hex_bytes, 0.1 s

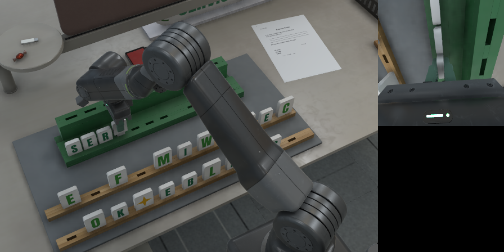R -202 1144 911, 0 100 0, -46 0 89, 11. Base. Camera 1223, 0 78 62, 100 0 0

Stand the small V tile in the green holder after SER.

7F680681C800800800FFF800800800
